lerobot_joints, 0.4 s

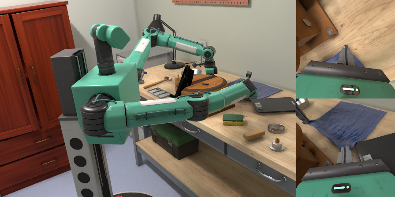R joints 85 -20 -95 35 -48 42 -54, 672 372 864, 2 82 -58, 100 -3 0, 3. L joints -17 110 3 100 107 -71 11, 491 581 862, 2 -1 -100, 0 100 -1, 4. Torso joints 494. Camera 521 -1220 1536, -22 90 -38, 98 19 -11
{"right_j1.pos": 85.4, "right_j2.pos": -20.3, "right_j3.pos": -95.0, "right_j4.pos": 34.7, "right_j5.pos": -48.2, "right_j6.pos": 42.4, "right_j7.pos": -54.1, "right_grip.pos": 2, "left_j1.pos": -17.4, "left_j2.pos": 109.6, "left_j3.pos": 3.4, "left_j4.pos": 99.5, "left_j5.pos": 106.9, "left_j6.pos": -71.4, "left_j7.pos": 10.8, "left_grip.pos": 4, "t1.pos": 494.2}

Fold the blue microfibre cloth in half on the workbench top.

{"right_j1.pos": 91.2, "right_j2.pos": -18.1, "right_j3.pos": -94.7, "right_j4.pos": 41.0, "right_j5.pos": -48.6, "right_j6.pos": 39.4, "right_j7.pos": -45.9, "right_grip.pos": 2, "left_j1.pos": -6.6, "left_j2.pos": 110.1, "left_j3.pos": 1.5, "left_j4.pos": 99.0, "left_j5.pos": 108.0, "left_j6.pos": -78.2, "left_j7.pos": 9.5, "left_grip.pos": 3, "t1.pos": 494.3}
